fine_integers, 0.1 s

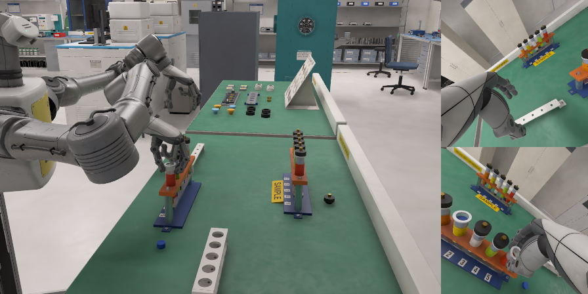R 473 -223 154, 0 0 -100, 94 -34 0, 23, tips 15 31 134, 26 69 135, 7 71 135, -11 47 60. L 559 193 223, 0 0 -100, -96 27 0, 69, tips 12 -8 134, 26 -93 136, 7 -94 136, -11 -44 71. Base. Camera 397 -1249 567, 19 92 -33, 98 -21 0
47324,-22339,15415,-25743,-17993,-7,2284,1539,3132,13413,2616,6929,13516,703,7143,13537,-1083,4701,6027,55856,19318,22275,-19014,24962,-1,6882,1166,-847,13417,2607,-9319,13593,698,-9380,13554,-1074,-4356,7107,0,0,0

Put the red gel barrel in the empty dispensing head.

47336,-22334,15410,-25738,-17994,-2,3043,1487,2621,13414,2615,7430,13518,702,7643,13539,-1082,4655,6178,55876,19330,22261,-19019,24968,-12,6867,1167,-874,13419,2604,-9291,13564,692,-9313,13544,-1077,-4375,7085,1,1,-1
